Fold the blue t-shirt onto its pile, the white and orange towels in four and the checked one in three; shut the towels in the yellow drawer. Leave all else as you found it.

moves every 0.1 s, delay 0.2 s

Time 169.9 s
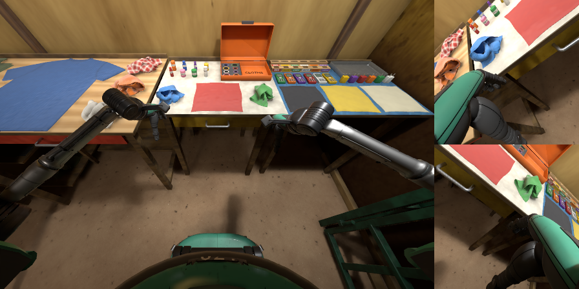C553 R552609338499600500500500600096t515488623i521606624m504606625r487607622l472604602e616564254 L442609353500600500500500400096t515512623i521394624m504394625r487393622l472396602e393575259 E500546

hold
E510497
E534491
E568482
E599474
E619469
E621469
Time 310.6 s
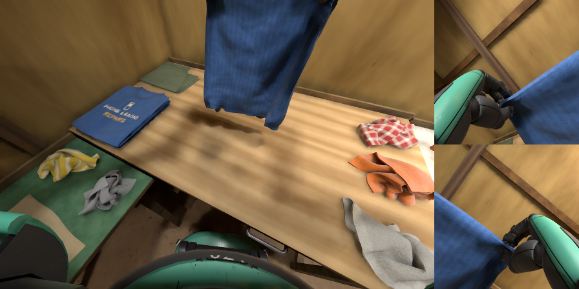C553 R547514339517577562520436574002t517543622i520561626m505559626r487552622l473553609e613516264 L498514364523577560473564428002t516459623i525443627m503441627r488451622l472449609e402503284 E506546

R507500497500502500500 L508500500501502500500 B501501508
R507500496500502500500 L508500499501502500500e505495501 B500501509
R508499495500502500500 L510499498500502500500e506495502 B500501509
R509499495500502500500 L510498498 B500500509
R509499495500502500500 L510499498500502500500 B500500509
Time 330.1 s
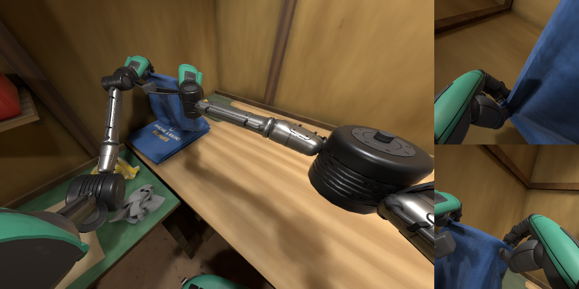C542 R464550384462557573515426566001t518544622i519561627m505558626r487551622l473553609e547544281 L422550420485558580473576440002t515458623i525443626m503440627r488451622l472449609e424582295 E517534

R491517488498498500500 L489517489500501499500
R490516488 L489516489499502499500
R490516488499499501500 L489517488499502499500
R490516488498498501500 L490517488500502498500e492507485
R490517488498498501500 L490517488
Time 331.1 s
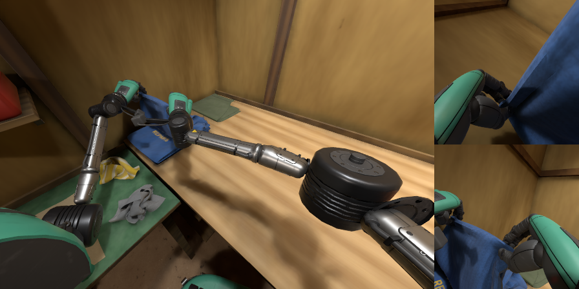C542 R453568372457561567513431571001t518544622i519561626m505558626r487551622l473553609e545553280 L411568408491560580473575440002t515458623i525443626m503440627r488451622l472449609e413590279 E517534

L498503498
R500500499
L500500500
hold
hold
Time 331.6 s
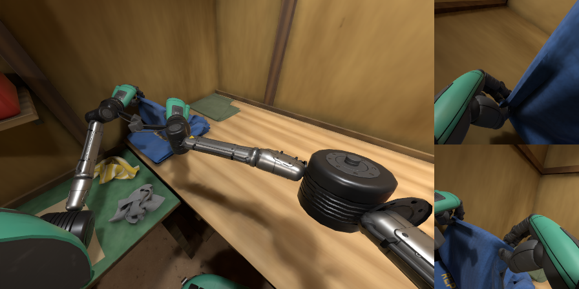C542 R451571370456561566513432572001t518544622i519561626m505558626r487551622l473553609e544554279 L409571406493560579473575440002t515458623i525443626m503440627r488451622l472449609e410591276 E517534

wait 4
R499501498499499500500 L499501499
R498503496498499501500 L497504497499500499500
R495506494497499501500 L495507494498501499500
R493509492496499502500 L493510491498501500500
R491512490494498502500 L490512490498502500500
R491513489494498502500 L489513489497502499500
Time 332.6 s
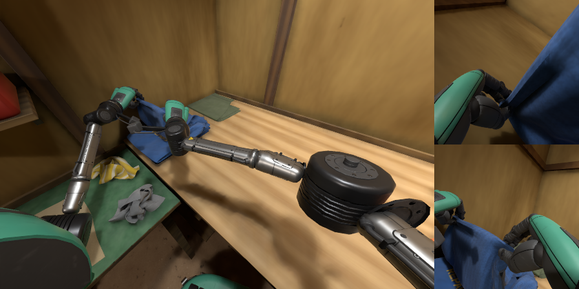C542 R449573368455563563513434574001t518544622i519561626m505558626r487551622l473553609e544555279 L408573404494562578473574439002t515458623i525443626m503440627r488451622l472449609e409591274 E517534

R490513489494498502500 L489513488497502499500
R490514489494498503500 L490514488497502500500
R490514489493497503500 L490514489497501500500
R490513488493497503500e498502498 L490514489497501499500
R490513489494498502500 L490514489497502499500e496500490
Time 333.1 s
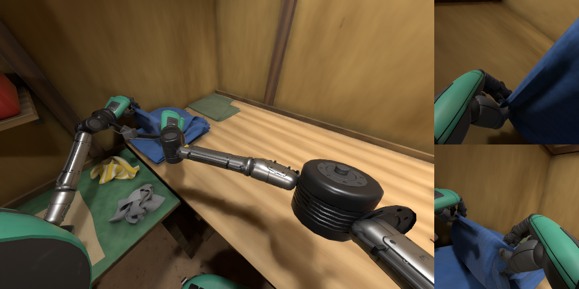C542 R444581362450567554513443582001t518544622i519561626m505558625r487551622l473553609e542558278 L402581398497566575471572436002t515459623i525443626m503440627r488451622l472449609e403590267 E517534

R491514489494498502500 L489514488497502500500
R491515489493498502500 L489515488496502500500
R490513489493498502500 L489512489496503500500
R490513488494498501500 L489512489495504500500
R490513488494498501500m500489495 L489513488494504500500
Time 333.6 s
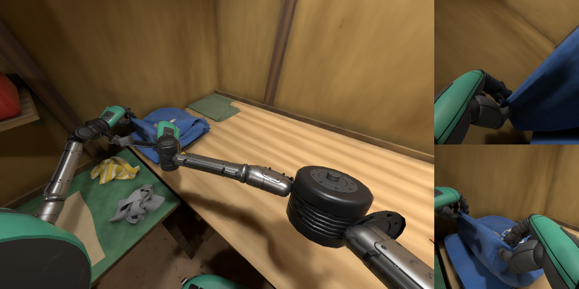C542 R439589356445571544511454588001t518543622i519561626m505558625r487551622l473553609e540561277 L397589392500570571470568433002t515459623i525443626m503440627r488451622l472449609e401591262 E517534

R490512488493498501500 L489513489493504499500
R490512489493498501500 L489512489493504499500
R490512490494498500500 L490511490494504500500
R491511491495498500500 L491510491495503500500
R495508493496499500500 L493507493496502500500
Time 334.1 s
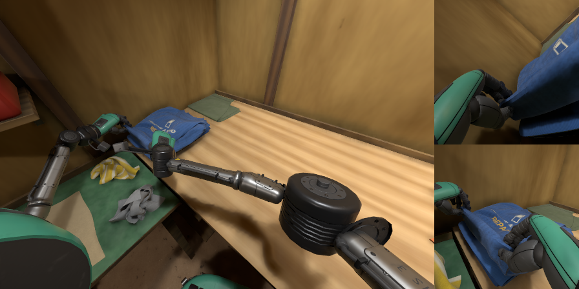C542 R433596349442575533509465593001t518543622i519561626m504558625r487551622l473553609e537563275 L391596385506577563465561429002t515459623i525443626m503441627r488451622l472449609e397589259 E517534

R498505496 L496505495497502500500
R499502498499500500500
L499500499
hold
hold
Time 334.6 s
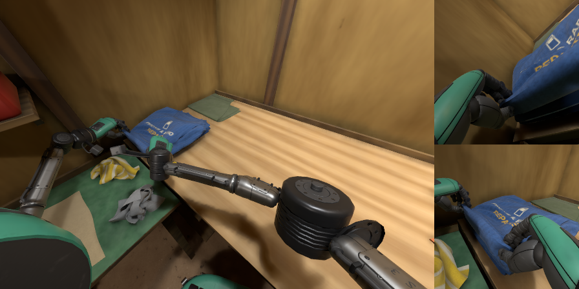C542 R431599347442576529507470595001t518543622i519561626m504558625r487551622l473553609e535564274 L389599383508581559463557427002t515459623i525443626m503441627r488451622l472449609e396587258 E517534

hold
hold
L500500501
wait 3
R500501499 L499501499
R500503498 L498502499
R500505497 L497504498
R500506497 L497505498
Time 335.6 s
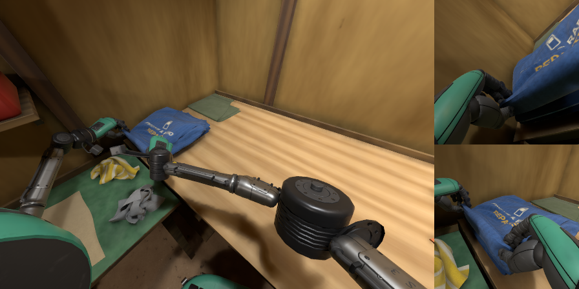C542 R431599347442576529507470595001t518543622i519561626m504558625r487551622l473553609e535564274 L389599383508581559463557427002t515459623i525443626m503441627r488451622l472449609e396587259 E517534

R500505498 L497505498
R500505499t501527486 L497504499t504470484
Rt500516492i501485494m500495497r500505500l499505501 Lt503480491i495513494m501507496r499494501l499495501
R500504499t498494500i502500498m500507499r500514501l498512501 L499502500t501503499i497498498m501495498r500487501l498487501
Rt497479502i502511499m500513500r500519500l499519500 Lt500519501i497486499m501489498r499478500l500480501
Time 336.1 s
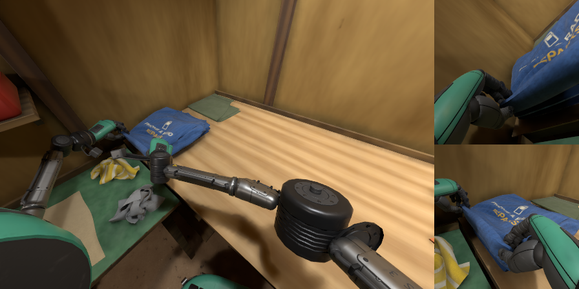C542 R430601346442576529507469595001t518543622i519561626m504558625r487552622l473553609e535566274 L387602382508580559463557427002t515459623i525443626m503441627r488451622l472449609e396588258 E517534

Rt497476502i501513499m500515500r500516500l500515500 Lt500522502i498485499m501487499r501484499
Rt497477502i501513500m500514501r501513499l501510500 Lt500522501i498484499m500489500
Rt499489500i500505500m500509500r501512499l501507500 Lt500509500i499493499m500495500r501494499l501493499
Rt500498500m500506500r500510499 Lt500501500i500499500r500496500
Rt500503500i500498500m500503500r499503500
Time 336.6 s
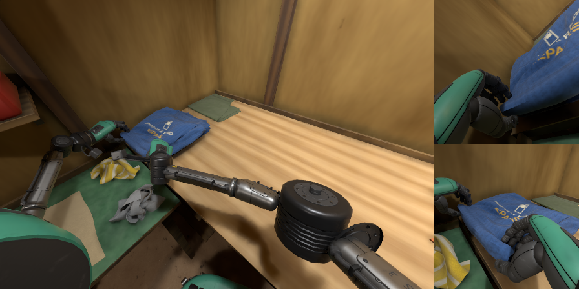C542 R431602346442576529507470595037t515521624i521573625m504573625r488570621l472572610e535566274 L387602382508581559463557427036t515479625i521427625m504428625r488430622l472429610e397588258 E517534

Rm500501501r499497501
Rm500499501
Rm500498501
Rm500497500
Rm500497500r500499500
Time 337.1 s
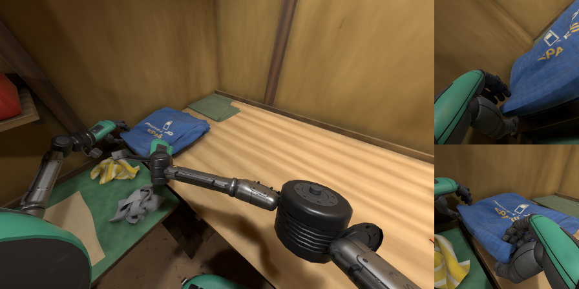C542 R431602346442576528507470595040t515520624i521573625m504577626r487575622l472576610e535566274 L387602382508581559463557427039t515480625i521426625m504427625r488427622l472424609e396588258 E517534

Rm500497500
hold
Rm500498500
hold
hold
Rm500499499
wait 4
R499497499 L500497499
R500494499m499500500 L500495498
R501490498 L500492497502500499500
R503487498 L500489496503500498500
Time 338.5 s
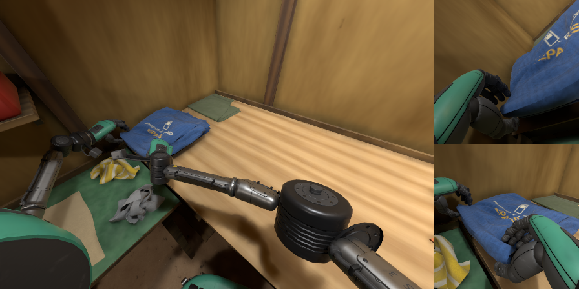C542 R430601345442576528507470595038t515520624i521573625m504573625r487574622l472576610e535566274 L387601382508581559463557427039t515480625i521426625m504427625r488427622l472424609e396588258 E517534

R505485497m501500500 L500486495503500498500
R506483498 L500485495503500498500
R505483498 L501486495503500498500
R504486498 L500487496503500499500
R503489498 L500491497503500499500
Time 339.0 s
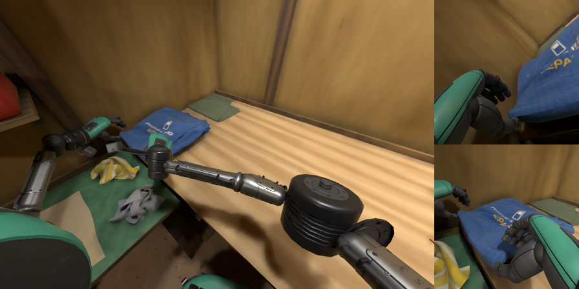C542 R432594344442576529507470595038t515520624i521573625m504573625r487574622l472576610e538564275 L387595380510577563465562430039t515480625i521426625m504427625r488427622l472424609e396589256 E517534

R501493499 L500494498
R501497500
R500499500
hold
hold
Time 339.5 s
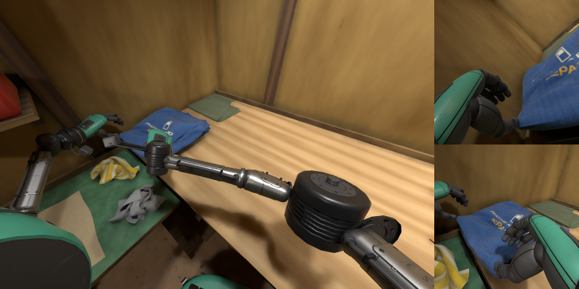C542 R434590344442576528507470595038t515520624i521573625m504573625r487574622l472576610e540563276 L387591379511575565465564432039t515480625i521426625m504427625r488427622l472424609e397589255 E517534

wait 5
R503499499500499500500 L500500499t500505500i500495500m500494500r500494500l500494500
R508498497500499499500 L499500499t500508500i500492500m500492500r500491500l500493500
R516496494500499498500 L499501498499500501500l500493500
R522495491500499496500 L499501498498500501500m500496500l500496500
R527494490500499495500e528494504 L498502498497500501500
R529494489499498495500e530492503 L498502497497500502500
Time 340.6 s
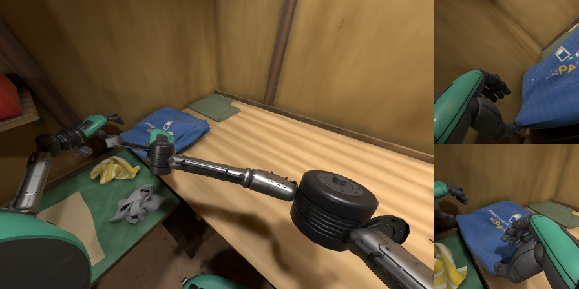C542 R437589342443577528506470595038t515520624i521573625m504573625r487574622l472576610e544563277 L387592378511575565465564431052t515486625i521420625m504420625r488419622l472418609e397589254 E517534

R530494488499498495500e531493502 L498503497497500502500
R530493488500498495500e530494500 L498502497497500502500
R530494488500498495500e529494499 L498503497497500501500
R530493488500498495500e529492498 L498502498497500501500
R530494488499499494500e528492497 L497503497497500501500
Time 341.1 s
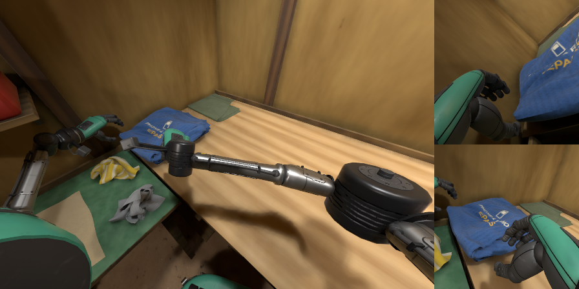C542 R453586336449582526500470595038t515520624i521573625m504573625r487574622l472576610e560560278 L386593377509579561463559428055t515488625i521419625m504418625r488418622l472416610e395588254 E517534

R529493488499499494500e527491495 L497502497497500502500
R527494489500498495500e525491494 L498502498497500502500
R524495490500498496500e523492494 L499502498
R518497493499499497500 L499502498498500501500
R511497496
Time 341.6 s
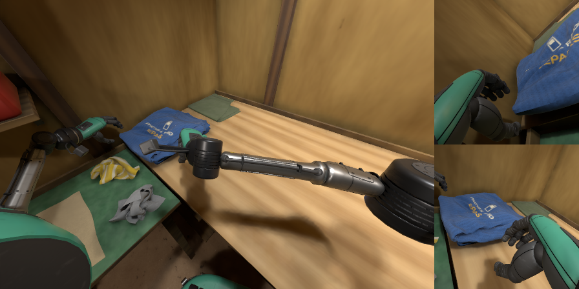C542 R469583330456586525495470595038t515520624i521573625m504573625r487574622l472576610e575556275 L384595375506582556462554425055t515488625i521419625m504418625r488418622l472416610e393586253 E517534

R505498498500500499500
hold
hold
R505499501500500499500 L502499498501500499500
R512499502 L504498496
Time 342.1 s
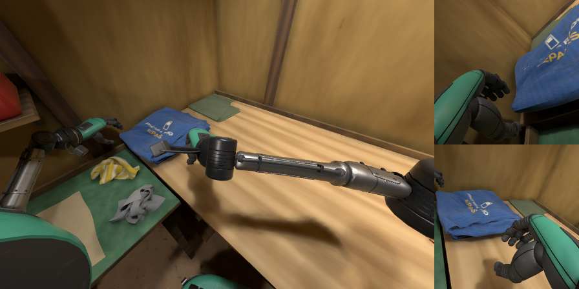C542 R474582328459588524493470595038t515520624i521573625m504573625r487574622l472576610e580555274 L384596375506584555461552424055t515488625i521419625m504418625r488418622l472416610e392585253 E517534

R522498502500500498500 L507495493503499498500
R530496503500501497500 L510492491504499497500
R536495504500501496500e526489489 L512492489505499496500
R539495504500501496500e528488486 L513492489505499495500
R541496504500502495500e528490484 L516492490505499495500
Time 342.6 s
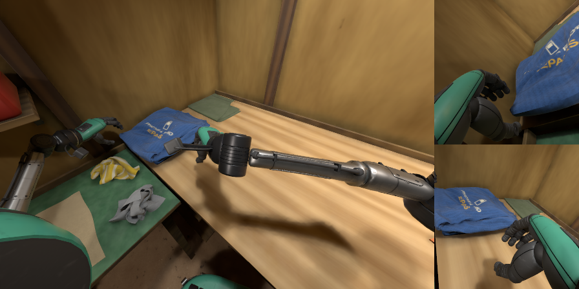C542 R483582329462589525493470595038t515520624i521573625m504573625r487574622l472576610e586554271 L387594372508581558464556426055t515488625i521418625m504418625r488418622l472416610e394588250 E517534

R542496504500502495500e526491482 L519491491504498496500
R542496503500503495500e525491481 L524492492502496497500
R541496502500504495500e523491481 L528493494501494498500
R541497501500504495500e520492481 L531493495500493499500
R541497500500504495500e519492480 L532493496500493499500
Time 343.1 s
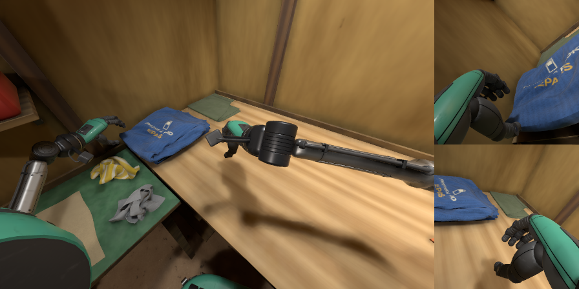C542 R505579331470592526494471595038t515520624i521573625m504573625r487574622l472576610e601548262 L396589367511576564471564429055t515488625i521418625m504418625r488418622l472416610e399593242 E517534

R542497501500505494500e519492479 L533492496500493499500
R541498500500505494500e517493479 L533492496500493499500
R541497500500504495500e516493478 L532492496500493499500
R541497500500504495500e516493477 L532492496500493499500
R541498499500504495500 L532490496499492499500
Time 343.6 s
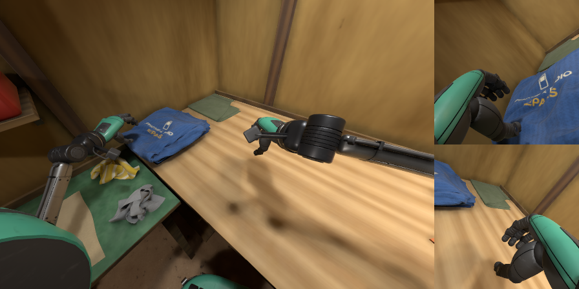C542 R528578332482594529499471596038t515520624i521573625m504573625r487574622l472576610e611544251 L413586365504576565482565426055t515488625i521418625m504418625r488418622l472416610e408599240 E517534

R541498498500504495500 L531488496498492499500
R541498495500504496500 L530487496496493498500
R541499493500504497500 L530485495495493498500
R541500491500504497500 L530484495494493498500
R541500491499504497500e509494471 L530483495494493498500
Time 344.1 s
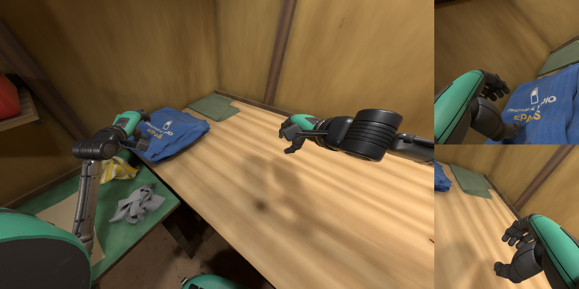C542 R550577331492595530503470595038t515520624i521573625m504573625r487574622l472576610e619541237 L430580363497578563494563422055t515488625i521418625m504418625r488418622l472416610e424607245 E517534

R540500491499504497500e508493471 L530483495494493497500e509497530
R540499491500504497500 L530484495494493497500e504494531
R537500492500504497500 L527486496494493498500e510493531
R533499493500504497500 L524486497495494498500
R524500495 L518490497496496498500
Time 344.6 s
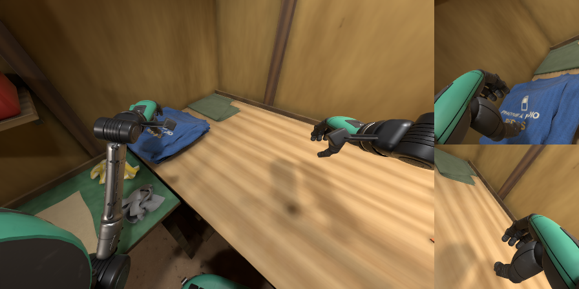C542 R572577326499595530509470595038t515520624i521573625m504573625r487574622l472576610e624539221 L446572360493584553508554416055t515488625i521418625m504418625r488418622l472416610e432607259 E517534

R515500497499501499500 L511493498497498499500
R507500498 L505497499
hold
L499500500500500500500
hold
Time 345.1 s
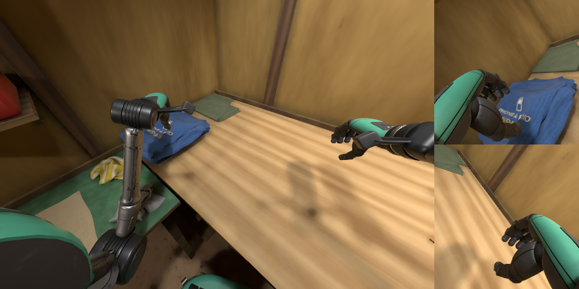C542 R584577324503596529511471595038t515520624i521573625m504573625r487574622l472576610e625539213 L454567358492588547515548414055t515488625i521418625m504418625r488418622l472416610e438604269 E517534

hold
L497499503499499500500
L492499507498499499500
L486498513496499499500
L481498518494498499500
L476497522492498498500
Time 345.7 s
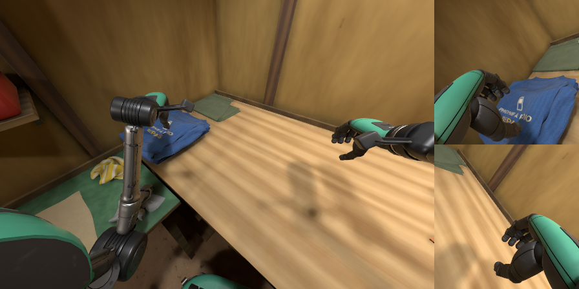C542 R584577324503596529511471595038t515520624i521573625m504573625r487574622l472576610e625539213 L453567360492589546516547413055t515488625i521418625m504418625r488418622l472416610e438604271 E517534

L474497524492498498500
L473497525492497498500
R500499500 L473497524491497498500
L473496524491497498500
L473496524492497498500
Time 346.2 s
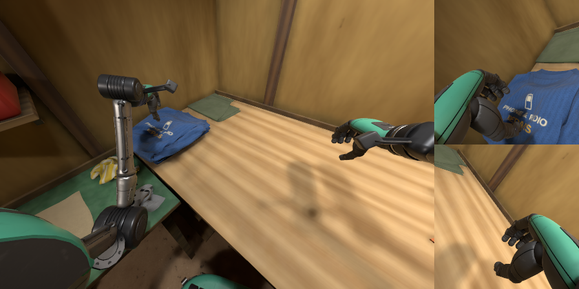C542 R584577324503596529511471595038t515520624i521573625m504573625r487574622l472576610e625539213 L441566371493594532521533408055t515488625i521418625m504418625r488418622l472416610e437596283 E517534

L475497523493498499500
L478498520494498499500
L483498514496498499500
L489498509497499499500
hold
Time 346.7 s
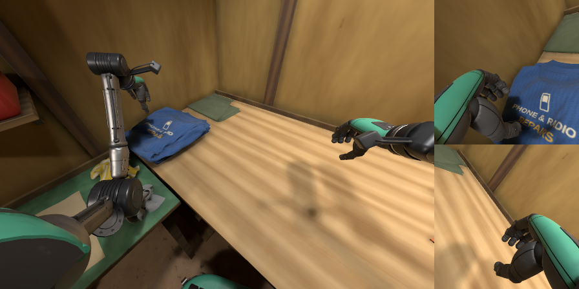C542 R584577324503596529511471595038t515520624i521573625m504573625r487574622l472576610e625539213 L427565383496598517526518405055t515488625i521418625m504418625r488418622l472416610e434585295 E517534

L499499501
hold
hold
L504502501500499500500t500498500i500502500m500503500r500502500l500502500
L508505502500497500500t500495500m500501500
L515509504499496500500t500498500m500502500l500501500
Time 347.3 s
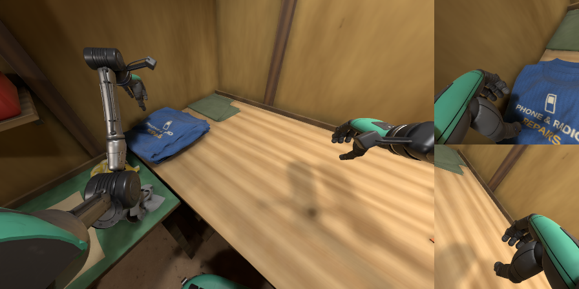C542 R584577324503596529511471595038t515520624i521573625m504573625r487574622l472576610e625539213 L424565385497599514527515405055t515488625i521418625m504418625r488418622l472416610e433582297 E517534

R500500500 L521511506499495500500t500496500i500502500r500501500l500501500
L526514508498494499500t500501500i500501500
L528516508498493499500
L529516508498492499500
L529516508498492499500
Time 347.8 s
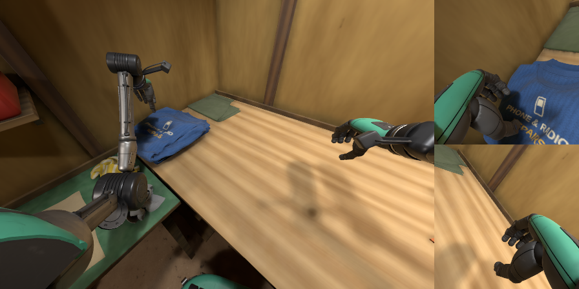C542 R584577324503596529511471595038t515520624i521573625m504573625r487574622l472576610e625539214 L433570388496599512534513407048t515484625i521421625m504420625r488420622l472418610e438583298 E517534

L529516508499493499500
L529516509499493499500
L529517509498492499500e508494504
L528516508498492499500e504492506
L525515507498493499500e505492506
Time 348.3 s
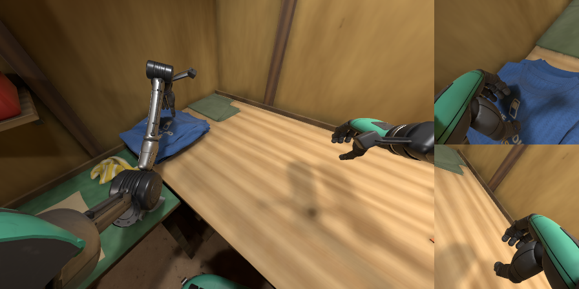C542 R584577324503596529511471595038t515520624i521573625m504573625r487574622l472576610e625539214 L449579392496600508547509412050t515485625i521421625m504420625r488420622l472418610e448583299 E517534

L523514506499495499500e505492506
L517509505499496499500e502493505
L511505503e501494504
L505502501500499500500
hold
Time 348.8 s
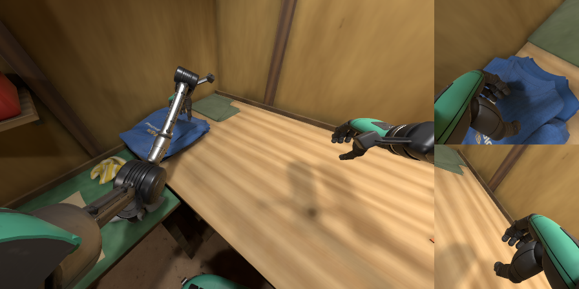C542 R584577324503596529511471595038t515520624i521573625m504573625r487574622l472576610e625539214 L462586396497600504558505418050t515485625i521421625m504420625r488420622l472418610e450578302 E517534

hold
L500500500
Lr500501500l500501500
L501501501t500495499i500502500m500501500
L503503502t500499500i500501500
L507505504
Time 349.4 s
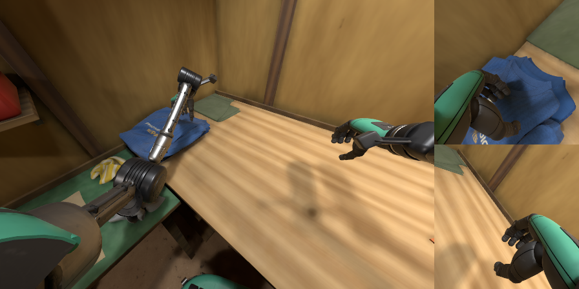C542 R584577324503596529511471595038t515520624i521573625m504573625r487574622l472576610e625539214 L463587396497600504558505419050t515485625i521421625m504420625r488420622l472419610e450578302 E517534

L510508505e501496503
L511509506e499494504
L511511507e501494504
L511512507e502494503
L511513506e500495503
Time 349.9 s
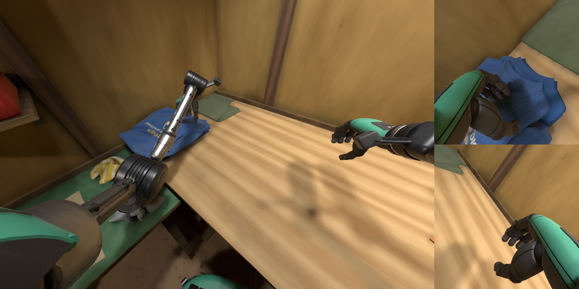C542 R584577324503596529511471595038t515520624i521573625m504573625r487574622l472576610e625539214 L468591399497600504558505419048t515484624i521422625m504421625r488421622l472419610e451576303 E517534

L509513505e501497502
L507514503
L505513502
L503512502
L502510501
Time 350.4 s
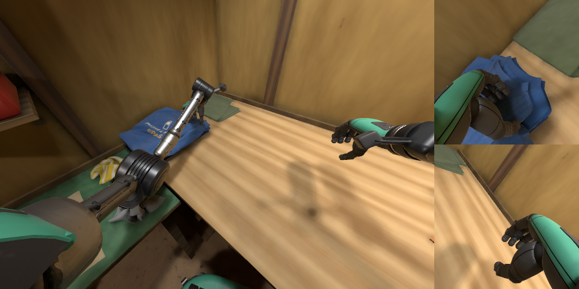C542 R584577324503596529511471595038t515520624i521573625m504573625r487574622l472576610e625539214 L473598401497600504558505419048t515484624i521422625m504421625r488421622l472419610e452574304 E517534

L501506501
L500503500
hold
hold
hold
